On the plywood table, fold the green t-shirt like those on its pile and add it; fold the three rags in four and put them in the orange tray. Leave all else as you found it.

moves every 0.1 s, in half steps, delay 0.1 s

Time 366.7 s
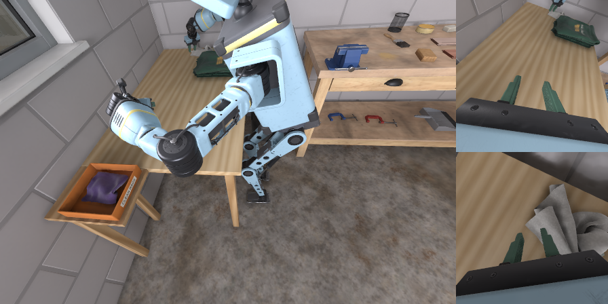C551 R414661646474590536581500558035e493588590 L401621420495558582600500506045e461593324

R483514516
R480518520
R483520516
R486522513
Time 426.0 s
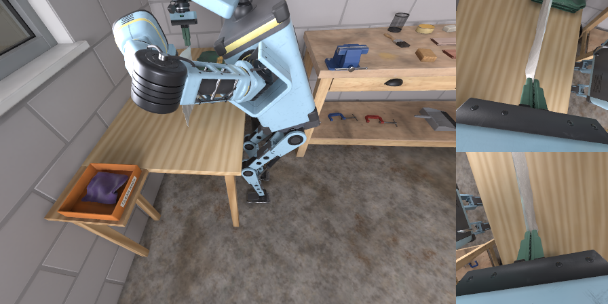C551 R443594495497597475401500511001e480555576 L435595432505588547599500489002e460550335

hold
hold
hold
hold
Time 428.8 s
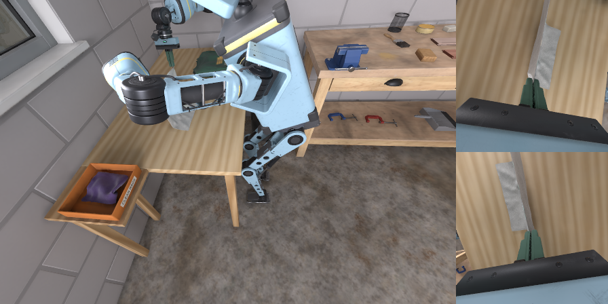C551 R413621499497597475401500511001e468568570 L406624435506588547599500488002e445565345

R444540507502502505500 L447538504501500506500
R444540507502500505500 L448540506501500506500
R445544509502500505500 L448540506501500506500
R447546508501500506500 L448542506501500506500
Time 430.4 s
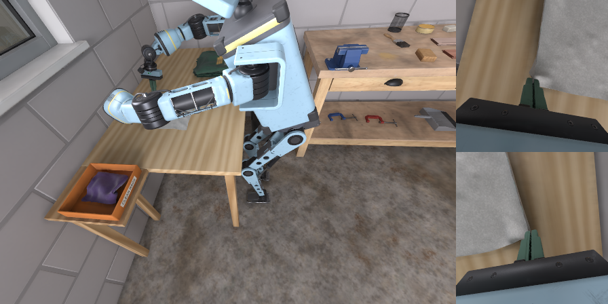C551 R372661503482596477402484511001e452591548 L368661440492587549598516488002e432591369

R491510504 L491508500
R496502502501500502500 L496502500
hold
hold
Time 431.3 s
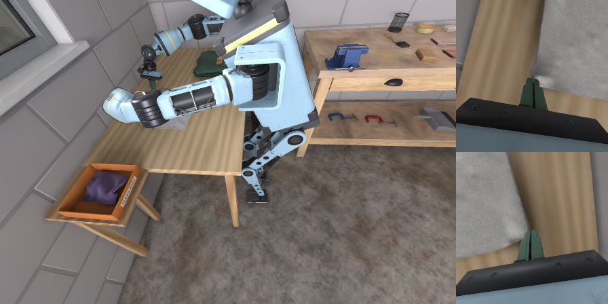C551 R372659503480595478402482511001e452591547 L368659440490587549598518488002e432590369

R540446497501500506500 L537446495501500506500
R547454497501502506500 L543452494501500506500
R553462496501502508500 L550460493501500508500
R557468495501500508500e531464545 L553466492501500508500
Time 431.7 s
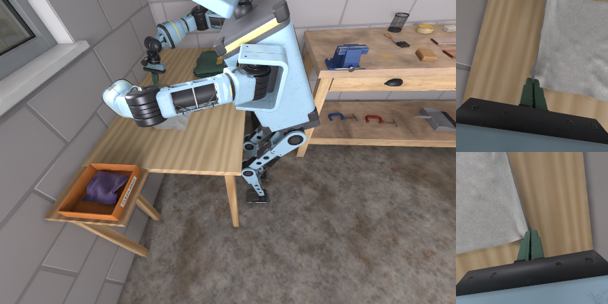C551 R381648502475594478403477511001e457584557 L376648439485586549597523489002e435581360

R559474494501500508500 L558472492501502508500
R561478495501500508500 L558476492501502508500
R564486496501500508500 L560486491501500508500
R563494494501500508500 L560494493501500508500e523472468
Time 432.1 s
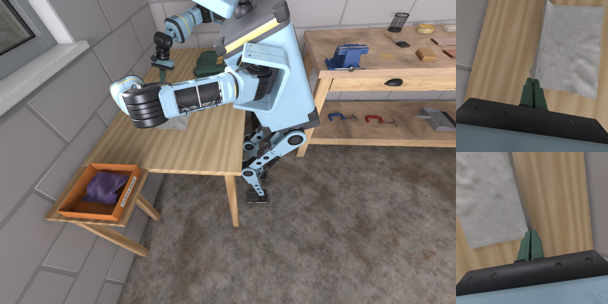C551 R394643501469593479405471511001e463578567 L388644437480585549595529489002e440574351

R565504493501500508500 L560502493501500508500
R563512494501502508500 L560510491501500506500
R560520493501502508500 L558520492501500506500
R559524494501500508500 L556524493501500508500
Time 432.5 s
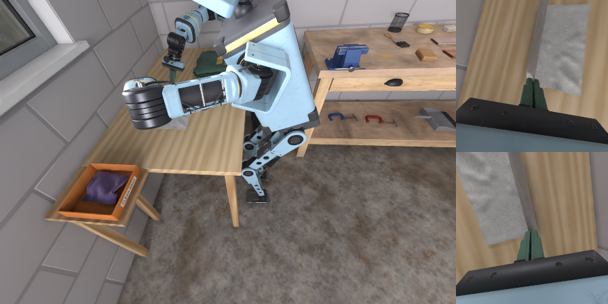C551 R408645499463591480407465511001e469577573 L401645436475583550593535489002e444570345

R557528495501500506500 L554528494501500508500
R555532496501500506500e515516515 L552530494501500508500
R552536494501500508500e512520512 L550534493501502508500
R550538495502500510500e508524508 L547538492501500508500
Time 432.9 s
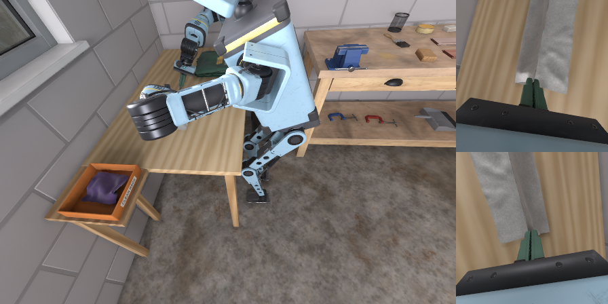C551 R420651498458589480409460511001e473580577 L412651434470581551591541490002e447574340

R547546497502500510500 L543546494501500508500
R540546497502500510500 L538546496502500510500
R534544498501500508500 L531542495501500508500
R528540499502500505500 L524538496501500506500
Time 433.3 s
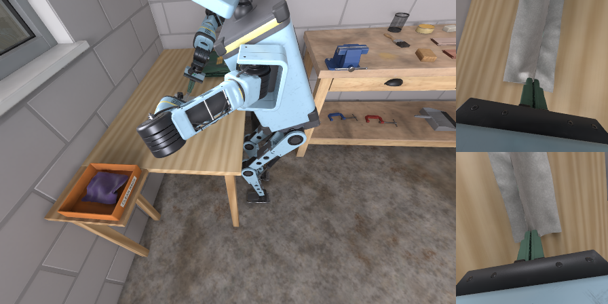C551 R429661497452586481412453510001e475588579 L421661433465578552588547490002e449586336

R520532500502500504500 L518530496501500506500e513542490
R513522499502500504500 L512522497500500504500
L505512498
R503504501
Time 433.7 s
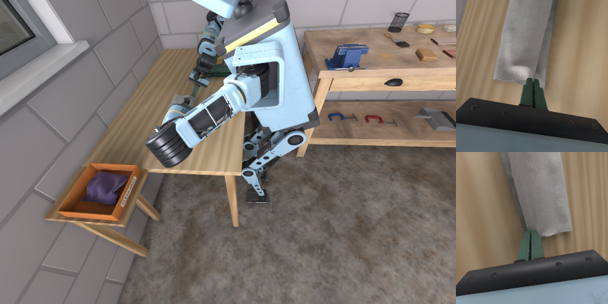C551 R433667497449584481414450509001e476594579 L425667433462577552586550490002e452594334

hold
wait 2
L505500496
R503500501 L510500493
R506502499 L514502492
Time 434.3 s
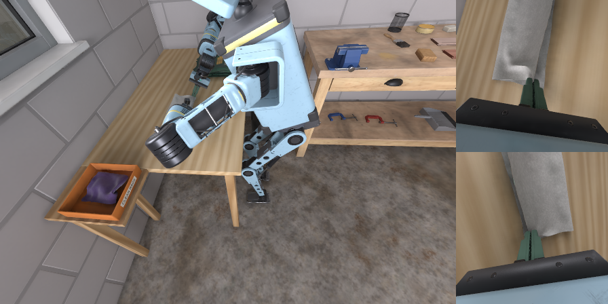C551 R433667497449584481414450510001e476594579 L425667432462577552586550490002e452595334

R507502501 L514502492
hold
R501500502
hold
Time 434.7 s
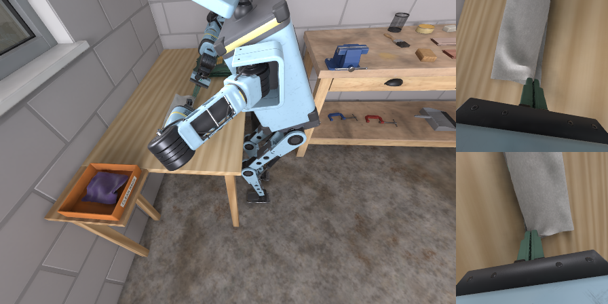C551 R435667497449584481414450510001e476595579 L427667431462577552586550490002e453596332

hold
R499500503500500500512 L498498496501500502512
R499498503500500500519 L499496498501500502518
L502496499500500500500
R502496499 L503496497499500498500
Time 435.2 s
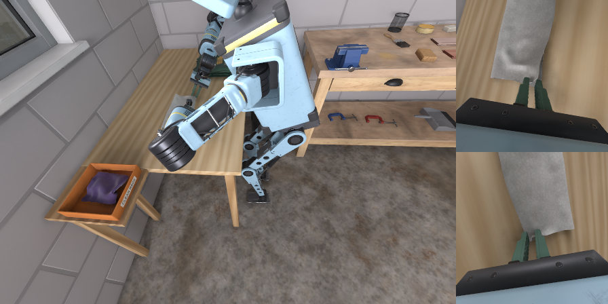C551 R434667497449584481414450510020e476595579 L427667431461576552586550490020e454596332

R517492504499500494500 L509492485499500492500
R532486508498500486504 L517486473496500486505
R534476513498500481500e516466517 L520474471489496481500
R530466518498500481500e519456518 L521464478484494479500
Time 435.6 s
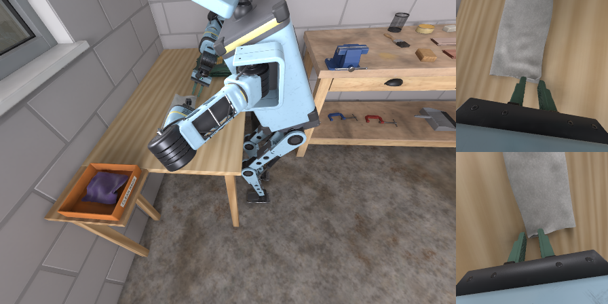C551 R438665498454587481411455510024e478593581 L429665428466579551589545490025e456592329

R522462516499500483500 L514462487484490479500
R514466516501502487504 L509466496487484480503e480456520
R509470516503502492500 L505468502490476483500
R505476517504502494500 L502472504494472485500
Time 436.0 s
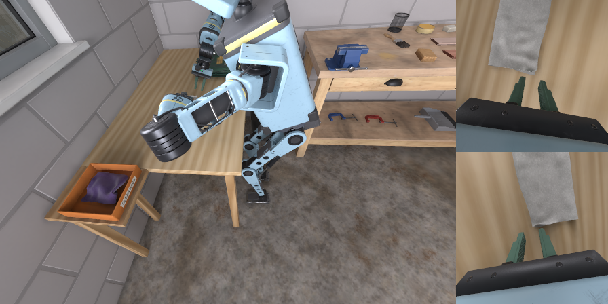C551 R443658502464591480407466511028e482585584 L433658425475588540595530493028e453582331

R505478517 L501476506495472485500
R504478518503500497504 L501476508495472485500
R504478518505502496500 L500478511496470486500
R504480518505502496500 L500480511496470486503
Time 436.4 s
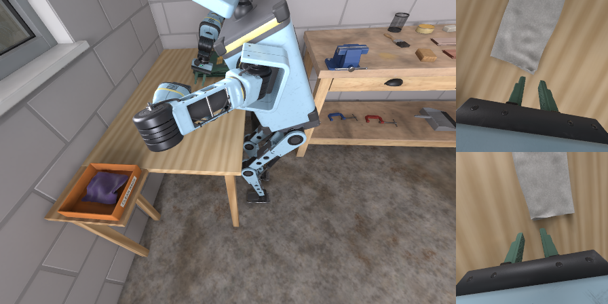C551 R444653505467593483406469511032e485581586 L433652426478593531597519512028e450578335

R503482521505502496500 L500482511496470486500e481480526
R503480521505502496503 L499480513496472486500
R502478523505500496500 L499482513494472487500
R500478524505500496500 L499484513494470487500
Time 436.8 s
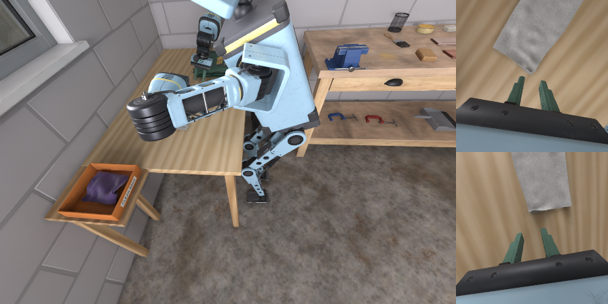C551 R445648510470594487405471511035e488578588 L433648428482595524594510533031e446575341

R501478526505502498500e519484509 L500486515495470489500
R500476530505502498503e521482508 L498486516497470493503
R500474535505502498500 L496486517498470496500
R499474538506502499500 L497486519498468495500
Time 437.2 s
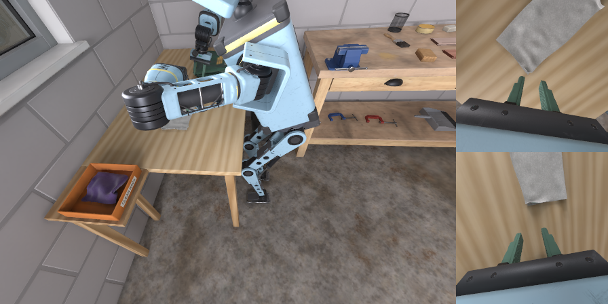C551 R445643516472595491404473511038e493575590 L433644432484597517584504553033e442572348

R498470540506502499500 L495484524497468497500e483478540
R500472544505502498503 L495488524497468497500
R499472548505502498500 L494488527497468497500
R500474550505502498500 L495492528498468495500
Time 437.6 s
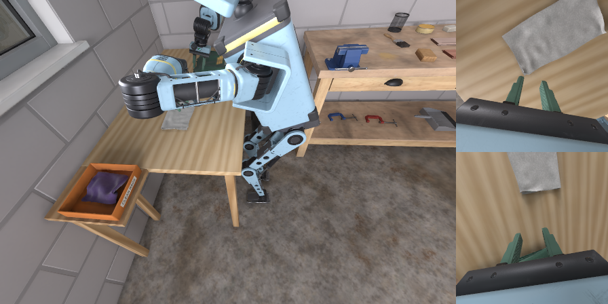C551 R444637524473596495404473511041e500573592 L432641436483598511569503572034e438568356

R497470552506502499500 L492488532498468495500
R497470554506502499500 L491490530496470495500
R498472549506502499500 L492494527497472497500
R499478542505500498503 L493494525499476498500
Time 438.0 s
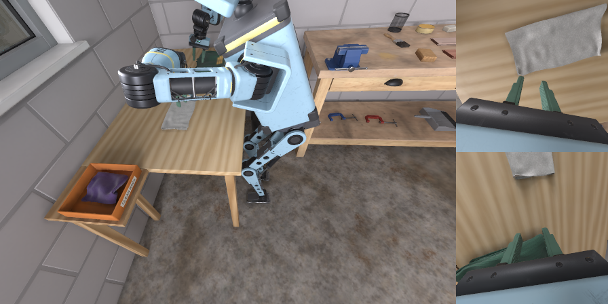C551 R444631536473596500404474511041e509574595 L431639442485599505550503586034e435567365

R497482532504500498500 L495496518499482498500
R497486523 L497496512499488498500
R499494513 L499498507
L499500503500498500500
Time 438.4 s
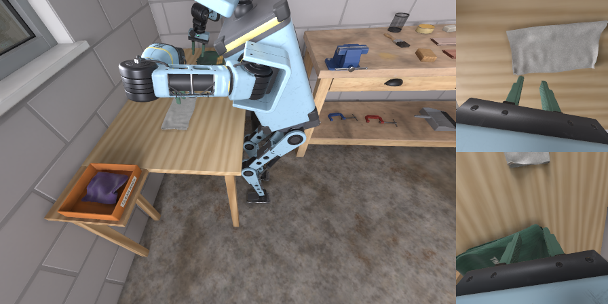C551 R444627543474597502404474511044e513575596 L430638447486599502537503593034e434567371

hold
hold
hold
hold
L495502519500496500500e496492521
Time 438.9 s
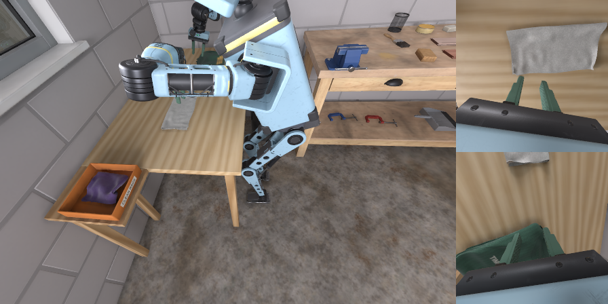C551 R444627544474597502404474511044e514575596 L430638447486599502536503593034e433567371

L487506541500492500500
L479510562501488497500
L474514575501486497500
L476522580501484497500
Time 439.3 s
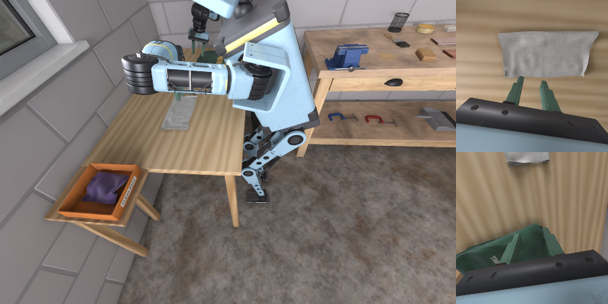C551 R444626544474597502404474511044e514575596 L426639457487599501530503595034e432567379

L479526581503484497500
L481528581503484497500
L485530579502484499500
L489536579500488500500
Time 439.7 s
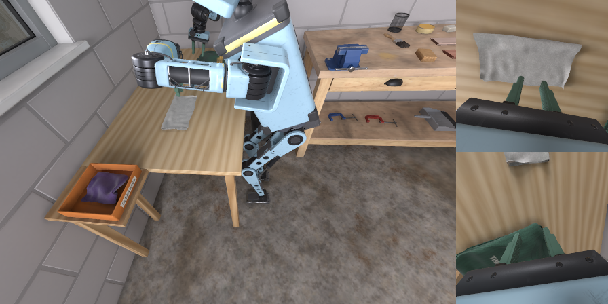C551 R444627544474597502404474511044e514575596 L422645474490599501518501598034e430573397

L492538571497494499500
L497524543e508536547
L500508515e500540511
Le497546493
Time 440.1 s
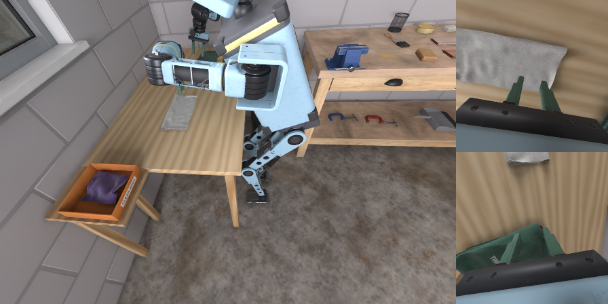C551 R444627544474597502404474511044e514575596 L421651486491600499514503599034e432580412

Le498548490
L499510512500498500500e504546509
L495532539497496499500
L495546557497498497500
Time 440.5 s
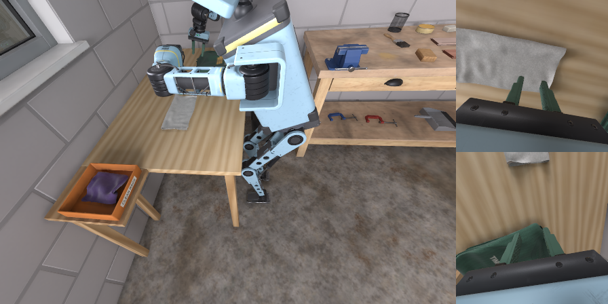C551 R444626543474597502404474511044e514575596 L420652488491600499513503599034e432590412

L498546555497498497500
L500540544497498499500
L498530531498498501500
L500520520
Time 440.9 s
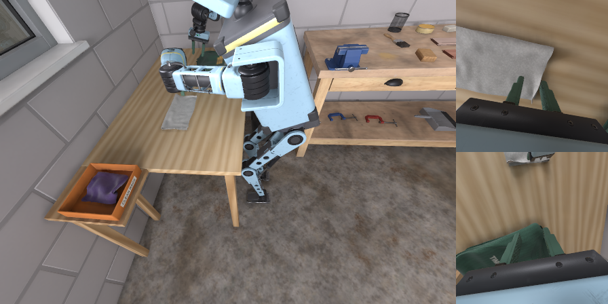C551 R444627544474597502404474511044e514575596 L420662499493600496512505599034e438596425

L500508509
hold
hold
L501506502
L501512502
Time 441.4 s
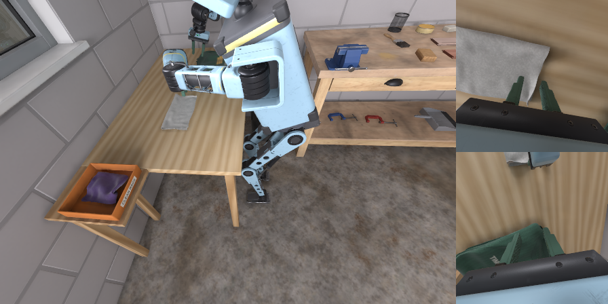C551 R444627544474597502404474511044e514575596 L420664501492600496511505599034e440597429

L503520501
L501524502
L501524502
L501520502
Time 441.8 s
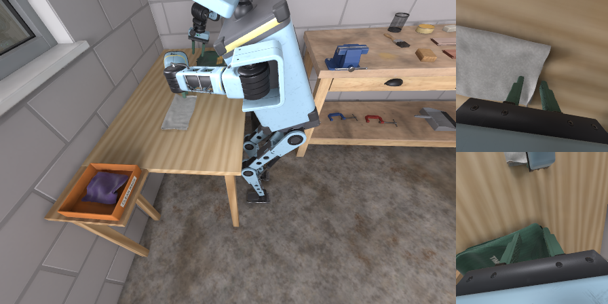C551 R444627544474597502404474511044e514575596 L420668501492600496511505599034e441600430

L500514500
L500510500
hold
L499506498500500500496
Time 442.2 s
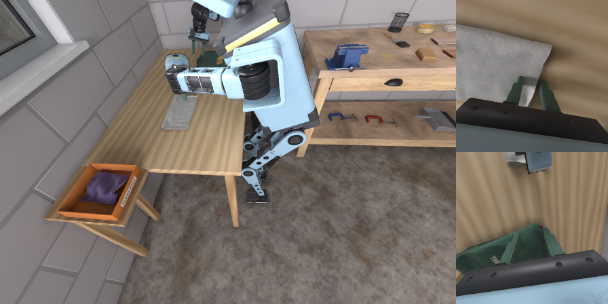C551 R444626544474597502404474511044e514575596 L420670501492600496511505599034e442601430

hold
L499506494497500499495
hold
L499506494500500500495
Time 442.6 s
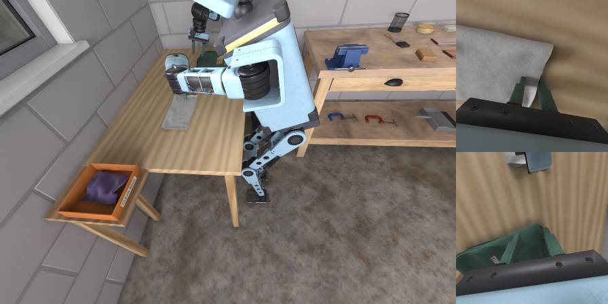C551 R444627544474597502404474511044e514575596 L420670501493600496512505599026e442601430

L499506492
L499506492500500500497
L499506492
L498506495500500500496
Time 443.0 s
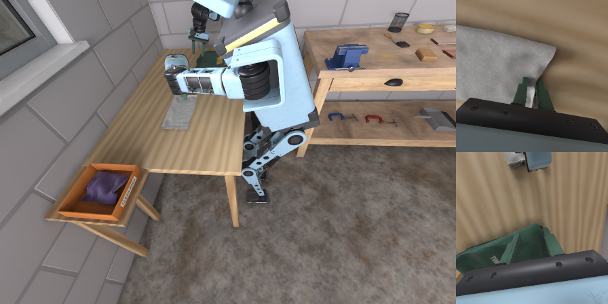C551 R444627544474597502404474511044e514575596 L420670500493600496512505599018e441601429

L497506493
L499506494500500500493
L498506490498500501493
L498506490
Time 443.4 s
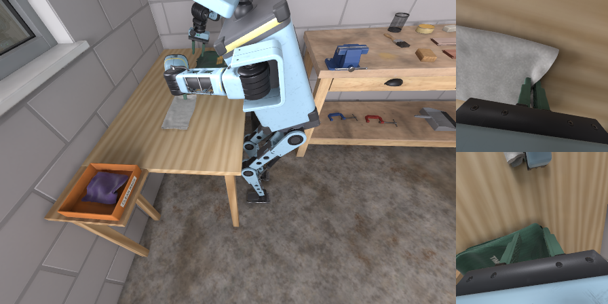C551 R444627544474597502404474511044e514575596 L420670499493600496512505599005e440601428

L498506490
hold
hold
hold
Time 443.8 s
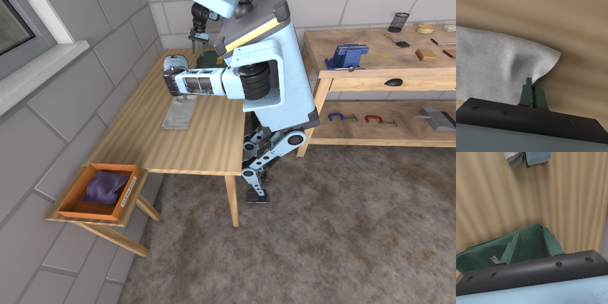C551 R444627544474597502404474511044e514575596 L420670498492600496512505599004e440601427

L500494496501500497500
L499478492
L497460488504500498495
L497448484507498497500
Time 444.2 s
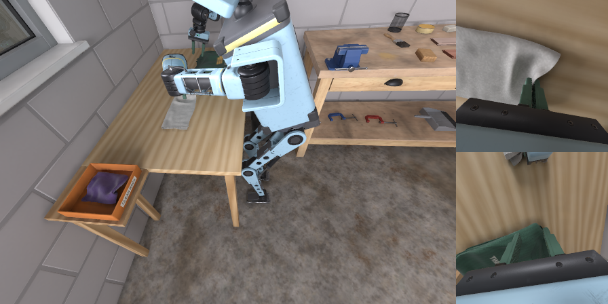C551 R444627544474597502404474511044e514575596 L419667497494600496512504599004e439600425

L497446477510500498500
L498450470510500498500
L498456466510500498500
L496458462510500498500
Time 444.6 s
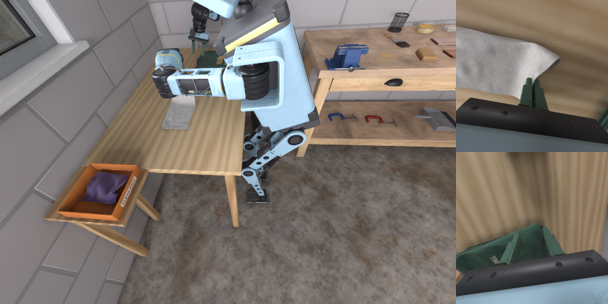C551 R444626544474597502404474511044e514575596 L419656491495600503512497599003e434595415

L495462459512500497500
L496466456513500499500
L495470454513500499500
L494474452512500497500
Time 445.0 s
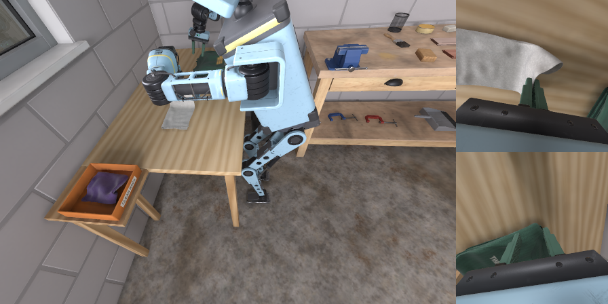C551 R444627544474597502404474511044e514575596 L418648482495599512512488599003e430592401

L496480456510500498500
L496486462508500499500
L496492471506500499500
L497496479505500498500
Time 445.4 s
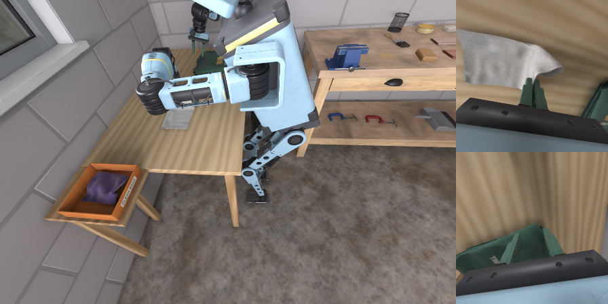C551 R444627544474597502404474511044e514575596 L417644473497598519511481598003e430591388

L500498489
hold
L500500500
hold
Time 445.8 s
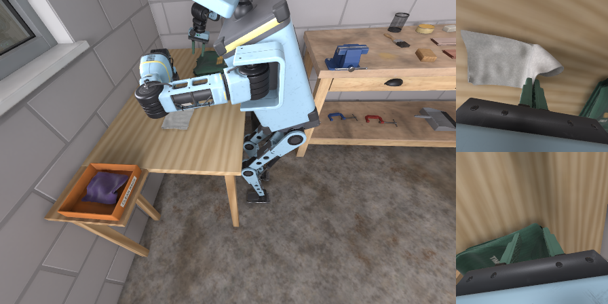C551 R444627544474597502404474511044e514575596 L417644471498598521511479597003e430592384

hold
hold
hold
hold
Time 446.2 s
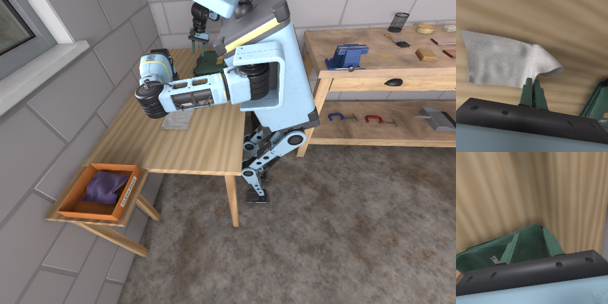C551 R444627544474597502404474511044e514575596 L417644471498598521511479597003e430592384

hold
hold
hold
L499502487504500500500
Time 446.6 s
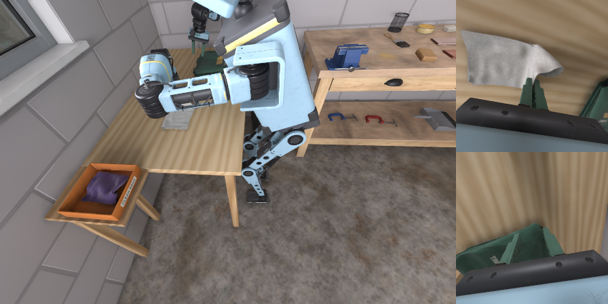C551 R444627544474597502404474511044e514575596 L417644471498598521511479597003e430592384

L498504470511500500500
L496508456519500498500
L494512448523500497500
L493518444523500497500
